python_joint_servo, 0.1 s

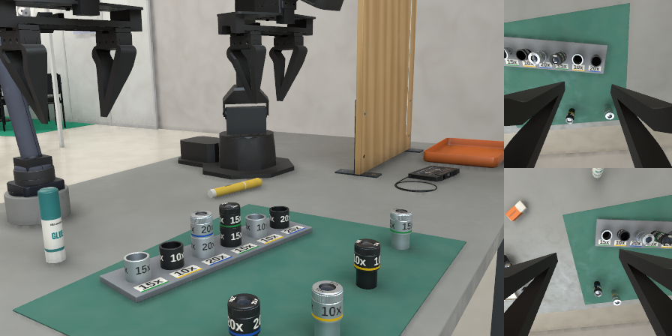R joints 52 19 67 0 95 53, 337 -113 207, -1 -1 -100, 1 100 -1, 66. L joints 45 16 72 0 90 40, 376 155 203, 2 -2 -100, 8 100 -2, 49. Camera 808 -397 258, -63 74 -22, 77 64 -3
right.servo_j([0.911, 0.337, 1.163, 0.001, 1.658, 0.917])
right.gripper.move(0.066)
left.servo_j([0.785, 0.283, 1.258, 0.001, 1.575, 0.702])
left.gripper.move(0.049)

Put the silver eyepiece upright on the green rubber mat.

left.servo_j([0.824, 0.349, 1.183, 0.001, 1.596, 0.614])
left.gripper.move(0.048)
